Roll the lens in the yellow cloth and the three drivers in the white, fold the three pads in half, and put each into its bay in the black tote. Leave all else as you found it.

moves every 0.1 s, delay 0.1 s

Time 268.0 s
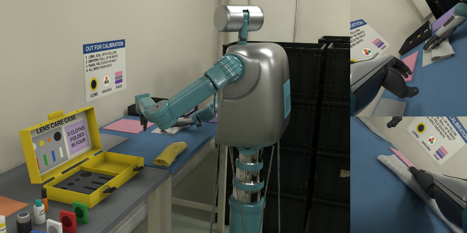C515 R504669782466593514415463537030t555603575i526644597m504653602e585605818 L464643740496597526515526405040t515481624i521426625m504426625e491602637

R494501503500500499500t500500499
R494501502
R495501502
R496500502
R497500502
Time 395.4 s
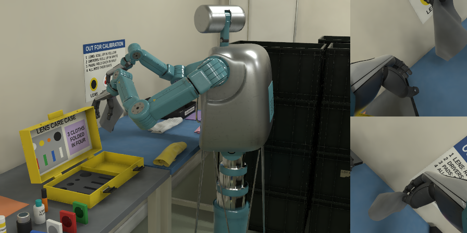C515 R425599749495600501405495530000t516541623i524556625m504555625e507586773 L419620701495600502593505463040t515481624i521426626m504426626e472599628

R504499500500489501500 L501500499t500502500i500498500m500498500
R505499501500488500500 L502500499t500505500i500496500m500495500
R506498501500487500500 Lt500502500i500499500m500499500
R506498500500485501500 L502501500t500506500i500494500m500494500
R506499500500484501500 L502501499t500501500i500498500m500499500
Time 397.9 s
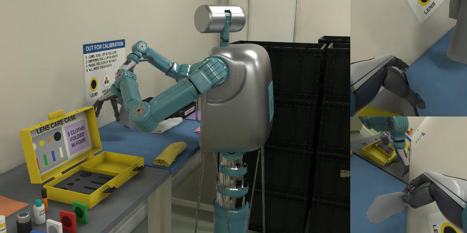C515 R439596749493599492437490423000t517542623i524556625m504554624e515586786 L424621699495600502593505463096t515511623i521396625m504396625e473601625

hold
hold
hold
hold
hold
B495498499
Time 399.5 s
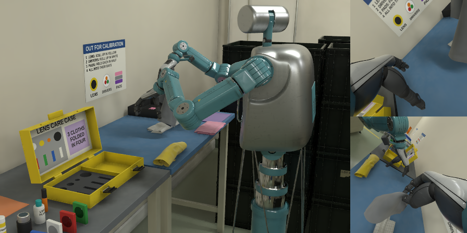C515 R493596760493599492431489428000t517542623i524556625m504554624e568586791 L474621711495600502590505456096t515511623i521396625m504396625e515601633

B462486491
B472490493
B483494496
hold
hold
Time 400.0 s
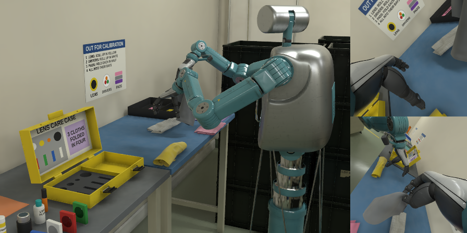C515 R513595763492599493429489430000t517542623i524556625m504554624e591586792 L493620714495600502589506454096t515511623i521396625m504396625e534601636

hold
hold
hold
hold
hold
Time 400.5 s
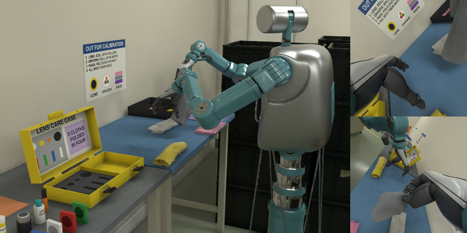C515 R512596763493599493429490430000t517542623i524556625m504554624e591586792 L492621714495600502589505454096t515511623i521396625m504396625e533601636

hold
hold
hold
hold
hold
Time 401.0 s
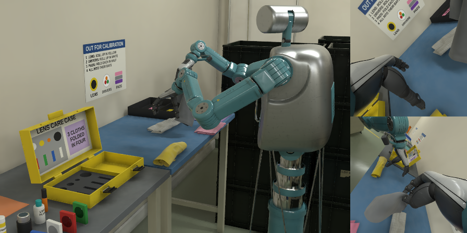C515 R512596763493599493429490430000t517542623i524556625m504554624e591586792 L492621714495600502589505454096t515511623i521396625m504396625e533601636

hold
hold
hold
hold
hold
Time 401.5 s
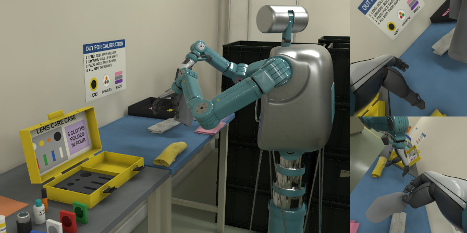C515 R512596763493599493429490430000t517542623i524556625m504554624e591586792 L492621714495600502589505454096t515511623i521396625m504396625e534601636

hold
hold
hold
hold
hold
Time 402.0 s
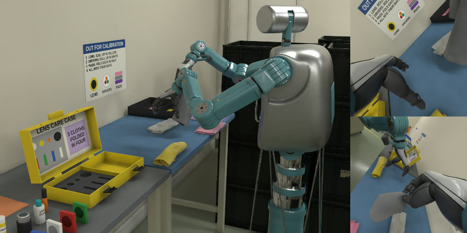C515 R512596763493599493429490430000t517542623i524556625m504554624e591586792 L492621714495600502589505454096t515511623i521396625m504396625e534601636

hold
hold
hold
hold
hold
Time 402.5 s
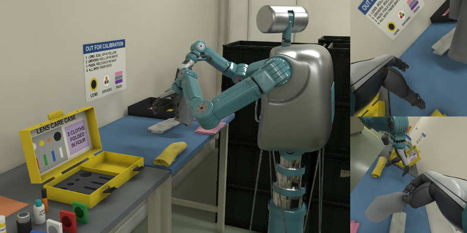C515 R512596763493599493429490430000t517542623i524556625m504554624e591586792 L492621714495600502589505454096t515511623i521396625m504396625e534601636

hold
hold
hold
hold
hold
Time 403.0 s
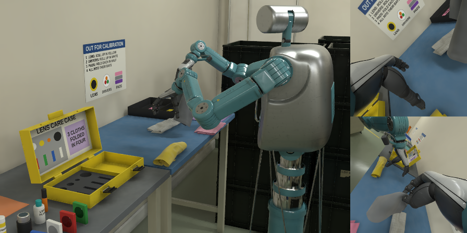C515 R512596763493599493429490430000t517542623i524556625m504554624e591586792 L492621714495600502589505454096t515511623i521396625m504396625e534601636

hold
hold
hold
hold
hold
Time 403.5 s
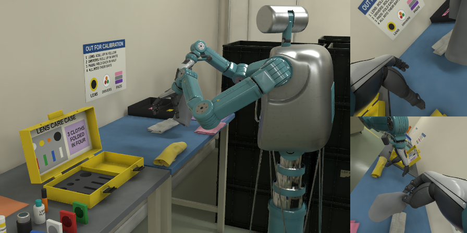C515 R512596763493599493429490430000t517542623i524556625m504554624e591586792 L492621714495600502589505454096t515511623i521396625m504396625e534601636

hold
hold
hold
hold
hold
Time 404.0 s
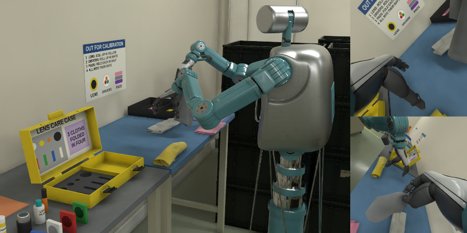C515 R512596763493599493429490430000t517542623i524556625m504554624e591586792 L492621714495600502589505454096t515511623i521396625m504396625e534601636

hold
hold
hold
hold
hold
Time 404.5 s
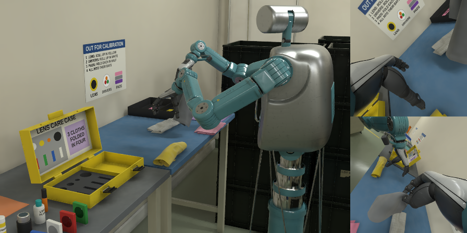C515 R512596763493599493429490430000t517542623i524556625m504554624e591586792 L492621714495600502589505454096t515511623i521396625m504396625e534601636

hold
hold
hold
hold
hold
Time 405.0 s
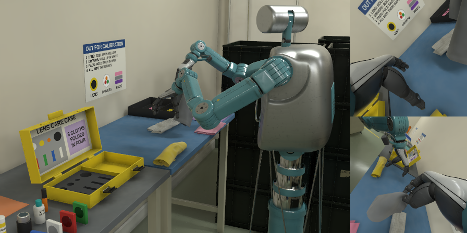C515 R512596763493599493429490430000t517542623i524556625m504554624e591586792 L492621714495600502589505454096t515511623i521396625m504396625e534601636

hold
hold
hold
hold
hold
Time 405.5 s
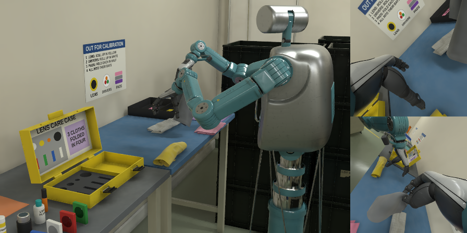C515 R512596763493599493429490430000t517542623i524556625m504554624e591586792 L492621714495600502589505454096t515511623i521396625m504396625e534601636

hold
hold
hold
hold
hold
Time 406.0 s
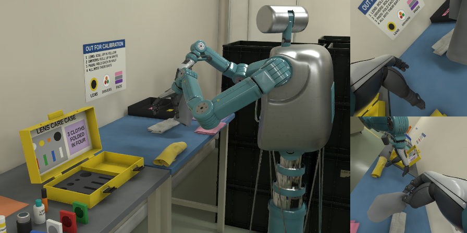C515 R512596763493599493429490430000t517542623i524556625m504554624e591586792 L492621714495600502589505454096t515511623i521396625m504396625e534601636

hold
hold
hold
hold
hold
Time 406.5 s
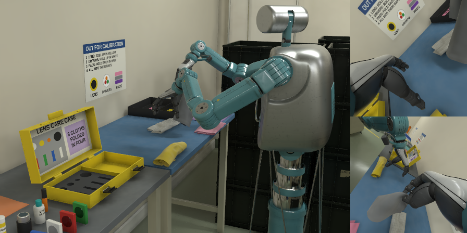C515 R512596763493599493429490430000t517542623i524556625m504554624e591586792 L492621714495600502589505454096t515511623i521396625m504396625e534601636

hold
hold
hold
hold
hold
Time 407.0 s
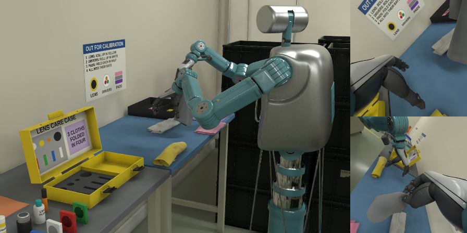C515 R512596763493599493429490430000t517542623i524556625m504554624e591586792 L492621714495600502589505454096t515511623i521396625m504396625e534601636

hold
hold
hold
hold
hold
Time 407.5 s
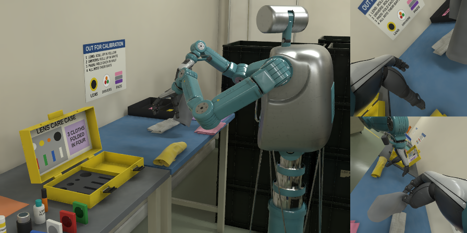C515 R512596763493599493429490430000t517542623i524556625m504554624e591586792 L492621714495600502589505454096t515511623i521396625m504396625e534601636

hold
hold
L499500502504501498500
L499500503508502495500
L499501504510503494500
L499502505511504493500t501499500
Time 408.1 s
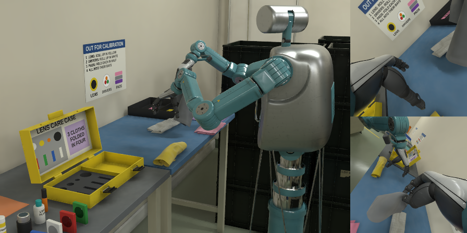C515 R512596763493599493429490430000t517542623i524556625m504554624e591586792 L492621715499600508588505453096t515511623i521396625m504396625e534602635

L499502507512504492500
L500502508513504491500m500501499
L500502508514504491500m500501500
L500503508514504491500i500501500
L500503509514505490500
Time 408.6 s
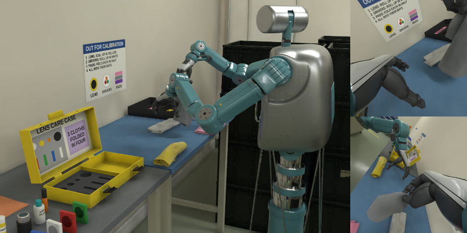C515 R512596763493599493429490430000t517542623i524556625m504554624e591586792 L492621720515594530585503447096t515510623i521396625m504397625e536605632

L500504510514505489500
L500504511514504489500
L501504511514504490500t500499501i500500501
L502504511513504490500
L502504512512504490500
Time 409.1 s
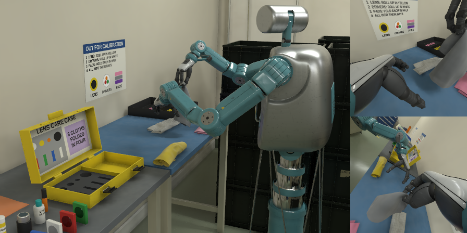C515 R512596763493599493429490430000t517542623i524556625m504554624e591586792 L493623726535579550580501441096t515510624i521397625m504397625e539609634

L501505512511504491500
L502505513510504491500m500501500
L503505513509504492500
L503504513507503493500
L503504512505503495500
